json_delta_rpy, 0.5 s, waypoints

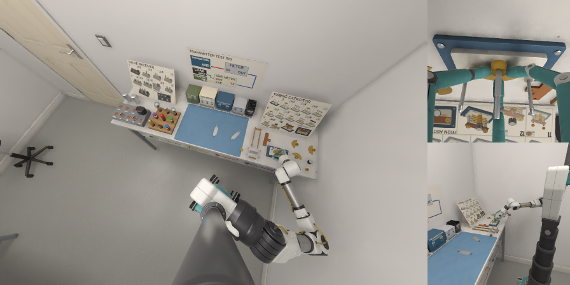R 588 -172 35, 56 23 -80, 0 96 28, 14, tips 0 -18 199, 14 9 199, -5 2 196. Base. Camera 22 25 1104, 29 23 -93, 61 -79 0

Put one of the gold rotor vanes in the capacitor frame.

{"arm": {"position": {"x": 0.0, "y": 0.0, "z": 10.0}, "grip": 0.20, "thumb": {"thumb_x": 0.0, "thumb_y": -10.5, "thumb_z": 0.1}, "index": {"index_x": 9.7, "index_y": 4.6, "index_z": 0.1}, "middle": {"middle_x": -14.9, "middle_y": 9.2, "middle_z": 2.0}}, "base": {"forward": 0.0, "left": -0.4, "turn_left": 0.0}}
